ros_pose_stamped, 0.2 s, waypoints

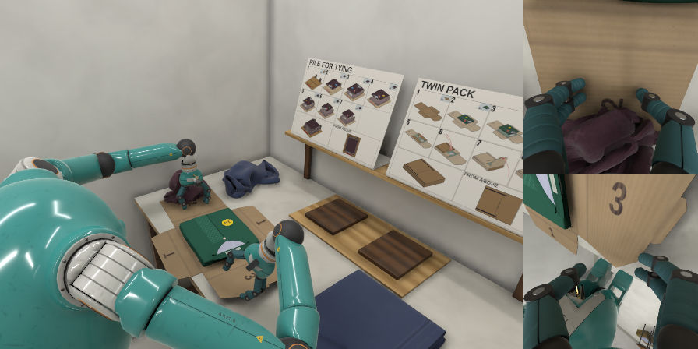R 363 -180 68, -26 54 -80, 3 -82 -57, 71, tips 0 -44 144, 12 46 146, -12 43 145. L 563 295 19, 0 -8 -100, -96 26 -2, 72, tips 0 45 146, 12 -44 147, -12 -44 147. Base. Camera -79 -715 757, 63 62 -47, 70 -72 -1
right_pose: {position: {x: 0.3634, y: -0.1803, z: 0.0685}, orientation: {x: -0.947, y: -0.053, z: 0.123, w: 0.292}}
right_gripper: {position: 0.0713}
right_thumb: {thumb_x: 0.0000, thumb_y: -0.0440, thumb_z: 0.1441}
right_index: {index_x: 0.0115, index_y: 0.0461, index_z: 0.1456}
right_middle: {middle_x: -0.0115, middle_y: 0.0426, middle_z: 0.1455}
left_pose: {position: {x: 0.5625, y: 0.2946, z: 0.0191}, orientation: {x: 0.606, y: -0.795, z: 0.030, w: 0.023}}
left_gripper: {position: 0.0717}
left_thumb: {thumb_x: 0.0000, thumb_y: 0.0451, thumb_z: 0.1457}
left_index: {index_x: 0.0115, index_y: -0.0436, index_z: 0.1467}
left_middle: {middle_x: -0.0115, middle_y: -0.0439, middle_z: 0.1466}
base: {forward: 0.0000, left: 0.0000, turn_left: 0.000}

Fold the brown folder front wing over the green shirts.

right_pose: {position: {x: 0.3709, y: -0.1450, z: 0.1185}, orientation: {x: -0.966, y: -0.061, z: 0.120, w: 0.222}}
right_gripper: {position: 0.0564}
right_thumb: {thumb_x: 0.0000, thumb_y: -0.0432, thumb_z: 0.1437}
right_index: {index_x: 0.0115, index_y: 0.0379, index_z: 0.1455}
right_middle: {middle_x: -0.0115, middle_y: 0.0429, middle_z: 0.1455}
left_pose: {position: {x: 0.5623, y: 0.2945, z: 0.0133}, orientation: {x: 0.606, y: -0.795, z: 0.036, w: 0.021}}
left_gripper: {position: 0.0696}
left_thumb: {thumb_x: 0.0000, thumb_y: 0.0424, thumb_z: 0.1463}
left_index: {index_x: 0.0115, index_y: -0.0435, index_z: 0.1467}
left_middle: {middle_x: -0.0115, middle_y: -0.0449, middle_z: 0.1466}
base: {forward: 0.0003, left: 0.0003, turn_left: 0.000}
